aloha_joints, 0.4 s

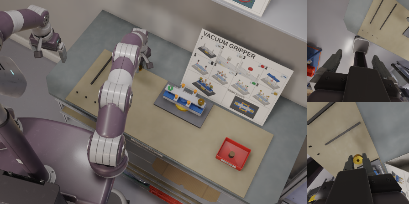R joints -4 63 19 52 0 45 -51, 582 -150 130, 0 0 -100, 82 -57 0, 29. L joints -8 1 28 102 0 49 7, 396 144 370, 0 -1 -100, 0 -100 1, 94. Torso joints 920. Base. Camera -349 -407 1627, 46 9 -88, 25 -97 3
[-0.134, 0.009, 0.492, 1.782, 0.005, 0.853, 0.130, 1.00, -0.072, 1.107, 0.335, 0.910, 0.002, 0.786, -0.898, 0.30, 0.920, 0.000, 0.000, 0.000]

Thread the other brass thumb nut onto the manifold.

[-0.134, 0.009, 0.493, 1.782, 0.005, 0.852, 0.130, 1.00, 0.064, 0.961, 0.400, 1.046, -0.010, 0.739, -1.848, 0.22, 0.920, 0.000, 0.000, 0.000]
